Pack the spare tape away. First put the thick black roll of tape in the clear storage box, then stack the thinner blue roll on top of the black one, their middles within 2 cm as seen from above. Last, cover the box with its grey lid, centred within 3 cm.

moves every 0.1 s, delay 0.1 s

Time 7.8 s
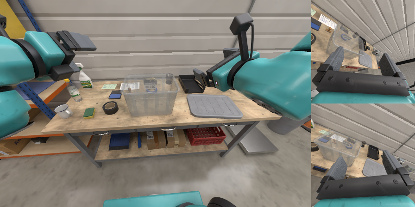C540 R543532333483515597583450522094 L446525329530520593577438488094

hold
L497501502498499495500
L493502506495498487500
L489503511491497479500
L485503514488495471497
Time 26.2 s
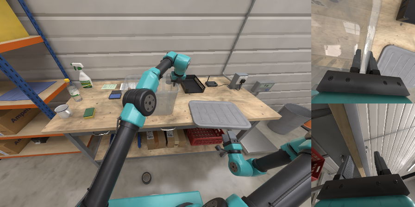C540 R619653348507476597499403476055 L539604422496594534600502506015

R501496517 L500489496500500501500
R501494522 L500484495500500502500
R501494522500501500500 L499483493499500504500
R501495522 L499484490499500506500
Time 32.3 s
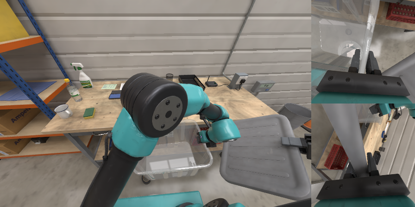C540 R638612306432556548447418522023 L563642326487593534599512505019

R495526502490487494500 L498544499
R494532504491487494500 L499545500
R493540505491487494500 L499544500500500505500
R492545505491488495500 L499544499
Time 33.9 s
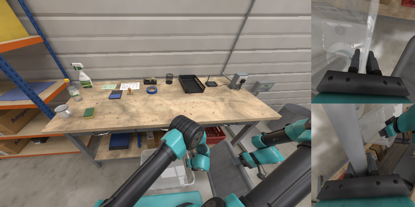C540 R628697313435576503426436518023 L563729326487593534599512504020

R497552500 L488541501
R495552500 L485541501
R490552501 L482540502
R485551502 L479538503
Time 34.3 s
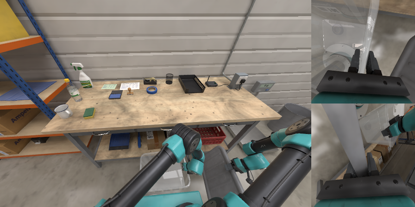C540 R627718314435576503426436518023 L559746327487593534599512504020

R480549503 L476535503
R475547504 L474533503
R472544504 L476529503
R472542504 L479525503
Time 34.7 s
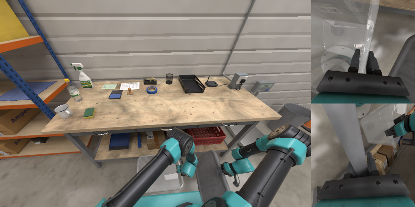C540 R618740315435576503426436519023 L550763329487593534599512504020

R475537504 L484518502
R479531503 L489511500
R484524502 L494503500
R490515501
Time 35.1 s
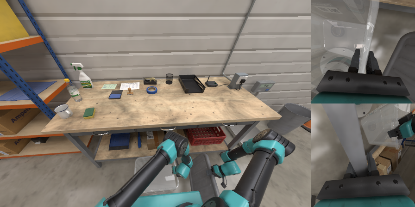C540 R607757317435576503426436518023 L543773330487593534599512504020

R496505501500500500500
R499500500
hold
R500499500499500501500
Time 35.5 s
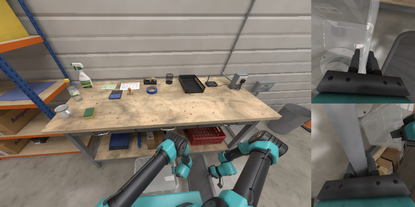C540 R604761317435576503425436519023 L543773330487593534599512505020

hold
L498498499501501504500
hold
hold
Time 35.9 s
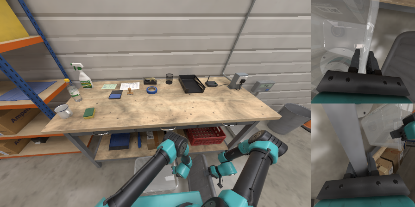C540 R604761317435576502426436519023 L543773330488593534599512504020

R500502499501497500500 L491502502500497506500
R500504499502494500500 L483507506500496504500
R499505500503492499500 L477511507500495503500
R500506500504491499500 L473513509500493504500
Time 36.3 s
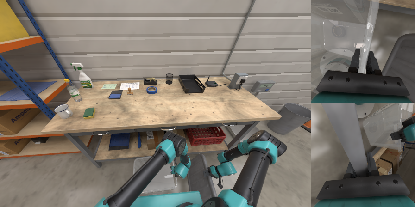C540 R604762317435576501425436515023 L540776331487593534599512507020

R500507499505490499500 L469516509500492505500
R500508499505489498500 L467517509499492505500
R500508499505489498500 L467516508499493505500
R500507499505489499500 L467515507499493505500
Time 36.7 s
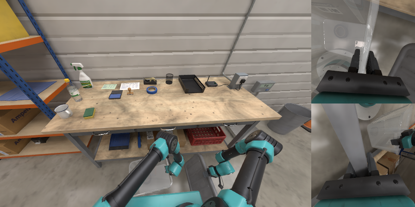C540 R604766317438578496422438498023 L527783336484593532598510518020

R499508499505489499500 L466515505499493505500
R497509500505489498500 L466515504499493505500
R494512502504489499500 L466515503499493505500
R490515504504489500500 L466514501499493505500
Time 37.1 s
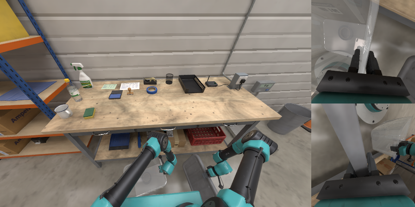C540 R603770317441581492422441479023 L513792340482593531596510528020

R485519507504490500500 L465514499499493505500
R481522509503490500500 L465514499498494505500
R480522509502491500500 L466512498498494505500
R478522510501493500500 L464512498499493505500
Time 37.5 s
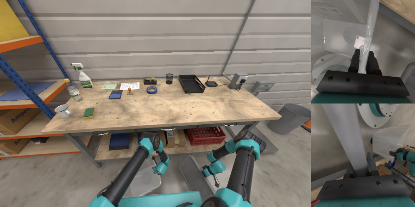C540 R597778320444582487426443463023 L499799341479593529592509537020

R479521510501494501500 L465511496498494505500
R479520510501494501500 L466509494497494505500
R478520510501495501500 L466507493498494505500
R477519510501495500500 L465506493498494505500
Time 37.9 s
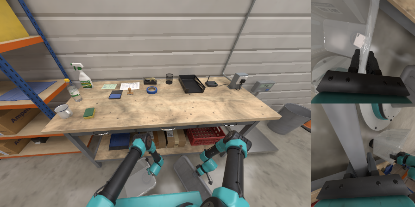C540 R588788324445581483431443455023 L484805340476593527589509545020

R478518508501495500500 L466505492498494505500
R478516508500495501500 L467504490498493505500
R477515508500495501500 L468503490497494504500
R477514507500496500500 L468502490497494504500
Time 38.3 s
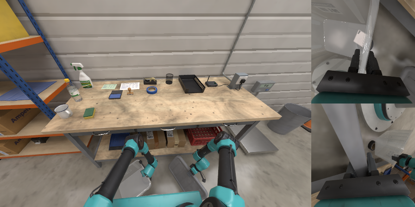C540 R578797328446581479435444449023 L469809337473593526584509554020

R477512506500496500500 L467502490498494505500
R477511506500496500500 L468503490497494505500
R477510506500497500500 L474506492497495504500
R477510505499497500500 L480510494498496503500
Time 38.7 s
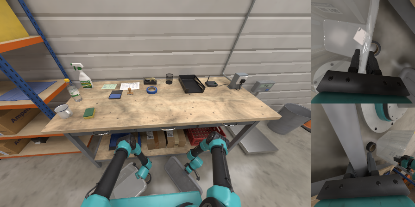C540 R567802331447582476439444444023 L455811334470593523579510561020

R477510505499497500500 L490514496
R478509504500497500500 L499515499
R478508505500497500500 L504514500
R479506505499497500500 L505511501
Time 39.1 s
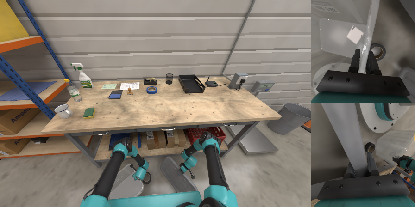C540 R557807334449582473441444442023 L450818333469593521577511563018

R480506504499497500500 L506509501
R480505503 L507507501
R481504502500498500500 L507506501
R482503503499498499500 L506505500
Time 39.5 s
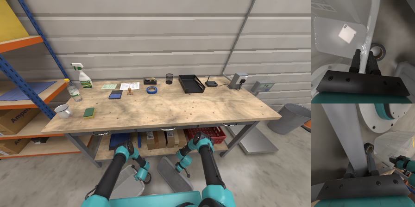C540 R548810336450582470443444440023 L453823334469593521577511563017

R483502503 L503502500
R483502502500498500500
R483503502
R483502503499499500500 L500498499
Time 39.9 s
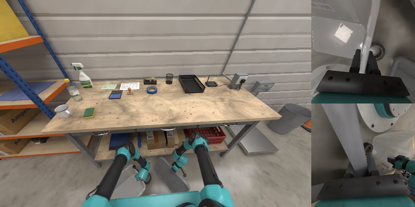C540 R540812337452582468444444439023 L455825334469593521577511563016

R484502502499499500500
R483502502500498500500
R484502502
R487502502499499500500
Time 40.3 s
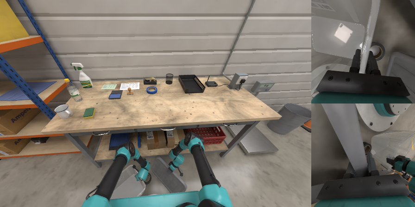C540 R531813338454582467445444438023 L455825334470593522577511563016

R493501501499499500500
hold
hold
hold
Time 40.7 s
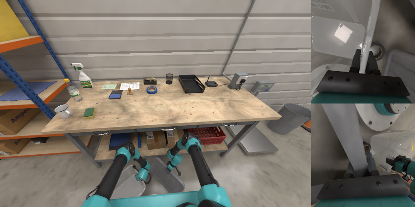C540 R529814339454582466446444438023 L455825334470593522577510563016

hold
hold
L500498500
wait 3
R495500502 L500496500
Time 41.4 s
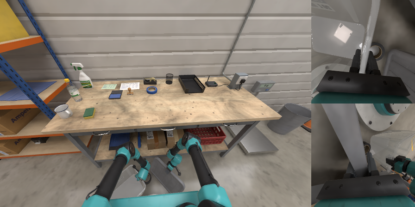C540 R529814339454582466446444438023 L455825334470593522577510563016

R489501504 L501495501
R487502505499500499500 L502495501
R488503506 L502495501497500503500
R488502505 L502495501496500503500
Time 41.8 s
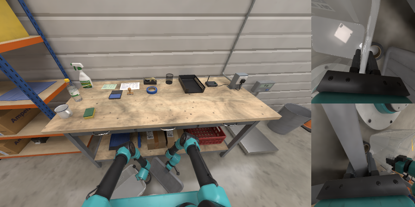C540 R525814340455582465445444438023 L456824335470593522577509563016

R488502502 L501495501
R489501499 L500496500
R490500498 L499497499496500505500
R492500497 L499497499
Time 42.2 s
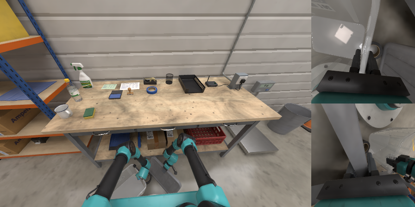C540 R520815341455582465445444438023 L457824336471593522577509563016

R494500496
R495499496498499501500
R496499497497498502500
R498499498 L499497498496500504500
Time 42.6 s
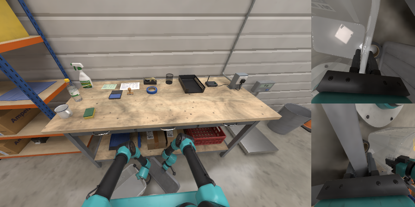C540 R517816340455582465445444438023 L457824336471593521577510563016

R500499499498499502500
R500499499498499502500
R500499499497499502500
R500499499497499502500
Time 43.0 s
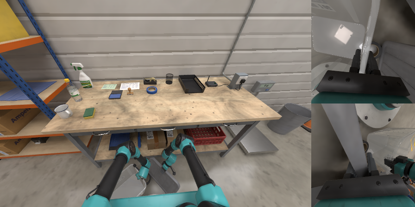C540 R516815339454581463447442439023 L457824336471594520577511563016

R500499499498499502500
R499499499498499502500
R499499500498499502500
hold
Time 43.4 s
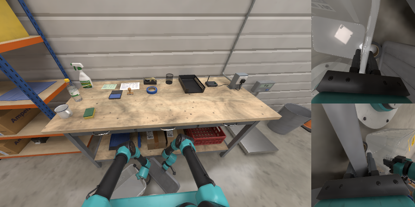C540 R516815339453579461448440439022 L457824336471594520577511563016

hold
hold
R500500500499499501500
hold
hold
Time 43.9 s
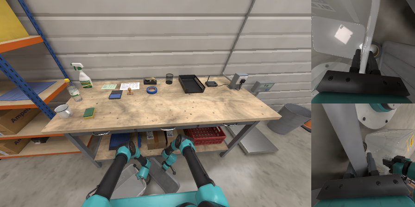C540 R516816339453579460449439439022 L457824336471594520577511563016

hold
hold
hold
L499497498
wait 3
R500499499498500502500 L500497498497500503500
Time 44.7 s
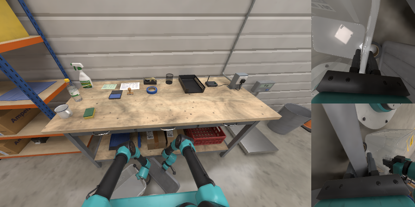C540 R516816339453579460449439440022 L457824335471594520577511563016

R500498499497499503500 L500497498498500503500
R500498499497499503500
R499499499497499504500 L499497500498500503500
R499499498496499504500 L499497500498500502500
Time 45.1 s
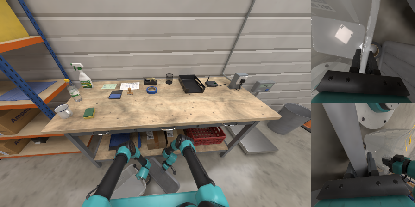C540 R516815339451577459450436441022 L457824335471593520577510563016

R499498498495498504500 L500497500
R499498497495498505500 L501497500499500502500
R498499496495498505500
hold
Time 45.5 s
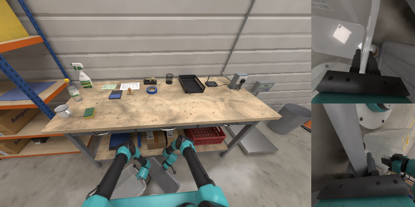C540 R516815339449575457452434443022 L457824335471593521577510563015

R499499497496498504500
hold
R498499497497498503500
hold
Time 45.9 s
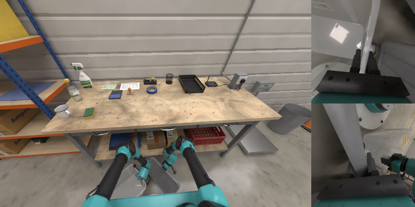C540 R517815339449574456452433443022 L456824335471593521577510563015

hold
L500497499499499500500
R498500497497498504500 L499497499500499499500
R498500497496497504500 L499497498501500499500
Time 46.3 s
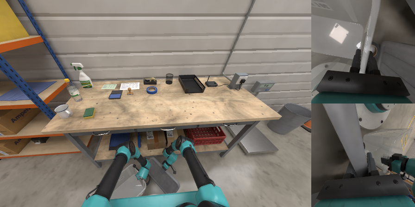C540 R516815340449574456452433443022 L456824335472594521577509564015

R498500496 L499497498501500499500
R498500496496497504500 L499497498500500499500
L498497498500500499500
R499498496 L499496499
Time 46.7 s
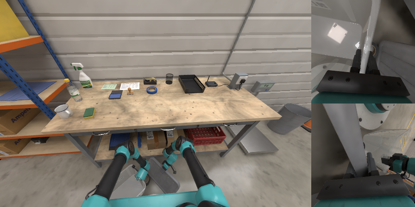C540 R516816340449573455453432443022 L455823335476594524577504563014

R499496496496498504500 L501494499499499501500
R500493496 L503491500
R501491496496498504500 L504490500499500501500
R503490495496499504500 L505489501499501501500
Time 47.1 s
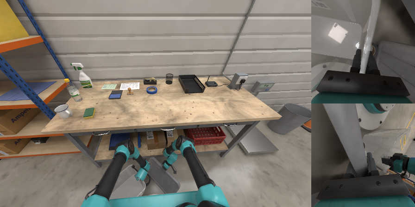C540 R517814339449573455453432444022 L456822334476594524577503564014

R505489495 L507488501499502501500
R506491496497499504500 L508489502
R505493496 L507491501
R503495496
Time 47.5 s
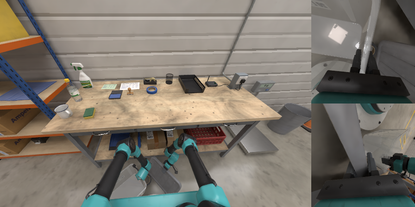C540 R520810338448573456452432445022 L459818335477594525578503562014

L502496500499501502500
L501497500
R498499496
hold
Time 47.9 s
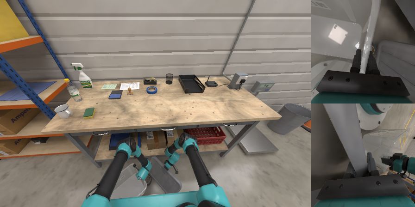C540 R521810338447573456452432445022 L459818335477594525579503561014

L500498500
R498502497 L500500500
R498506497496498503500 L500503500
R498510497 L500505500
R497512498 L501506500
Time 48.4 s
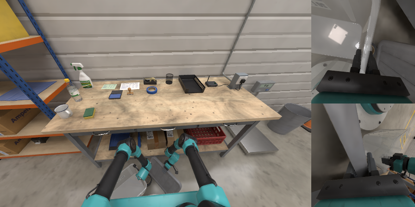C540 R520811338447572456452432445022 L459819335477594525579503561014

R497512498496498502500 L501507500
R497510497 L500507500
R498506497496497503500 L500504500500499500500
R498501497495497504500 L500500500501499499500
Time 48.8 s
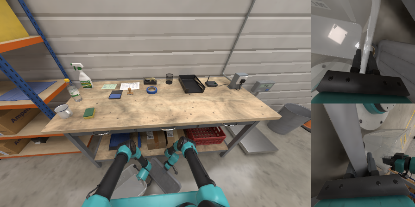C540 R520817339447572455452431446022 L459823335477594525579503561014

R498500496495496505500 L500498500501499499500
R497499495495496505500 L500497500502499498500
R497499494494496506500 L500497500502499498500
L501498501502500498500
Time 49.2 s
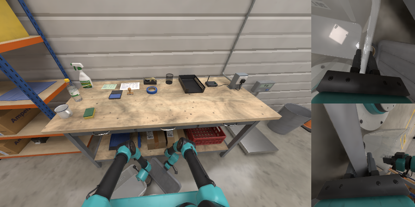C540 R520817339447572454452430446023 L459823334479594526579501561014

R496499493494496506500
hold
hold
R497497494 L502496502
R497494493 L502493502
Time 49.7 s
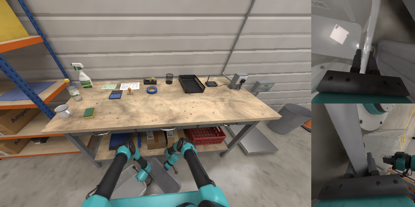C540 R520817339447571454453430446023 L458823334480594527579500561014

R499490493 L503490502
R502488493494497506500 L506487503501500500500
R506486493495499506500 L509485504501501500500
R508486492495500505500 L511485505501503499500
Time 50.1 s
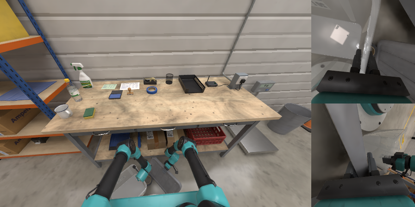C540 R521814339447570453453429447024 L460820334480594527579499561014

R509488493495499505500 L512487504501503499500
R507491492495498506500 L511490503501502500500
R503494493495498506500 L507493503
L503496503
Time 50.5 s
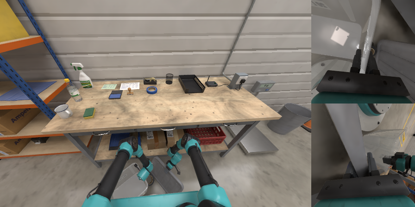C540 R526810337445571455451429449024 L464816335482594528582499557014

hold
hold
R497498495
L501498502
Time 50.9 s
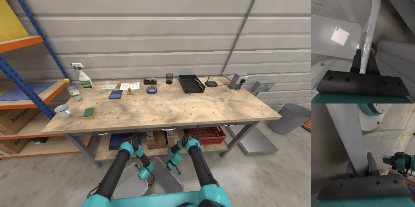C540 R526809337445571456450429449024 L464815335482594528582498557014

R498502496 L502502502
R499508496 L502506502
R499512496 L503510503
R498512496 L503511503500499500500
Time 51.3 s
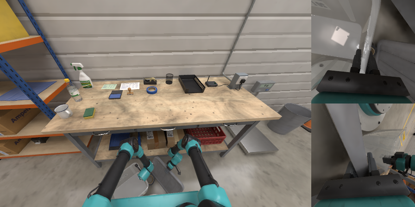C540 R527812338445570456451429449024 L465818335483594529582498557014

R499509497497497504500 L502508502499499501500
R499505496499498502500 L502504502499499502500
R499502497500499501500 L502501502498499504500
R500500497500500500500 L502498502498499504500
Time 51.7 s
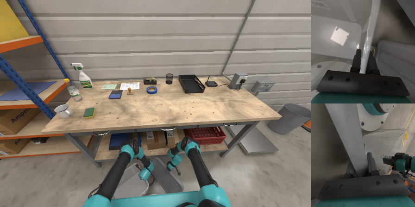C540 R527816338446572457449431448023 L466822336481594527582500558014

R504498497499502501500 L504497505498499503500
R508497496499503501500 L506498507498498504500
R509496495499503502500 L506498508498497505500
R509496497498503502500 L506498508498497504500
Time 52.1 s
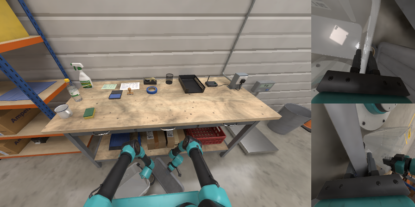C540 R529815336445574461446433450022 L468822339478594526580502560014

R505497498497502502500 L504498505499499503500
R501498499497499504500 L502498501500500501500
R499498498496497505500 L501498499500500501500
R498498497495497506500 L500498500500499500500
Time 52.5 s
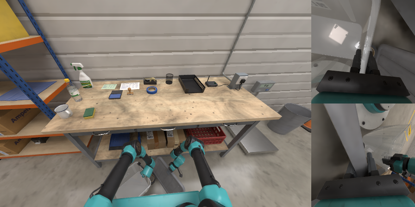C540 R532815336443573462445432452022 L469822341477594526579502561014

R497498496495497507500 L500498500501499500500
R497498495495496508500 L501497501501499499500
R497496495 L501495501
R498493495 L502492501
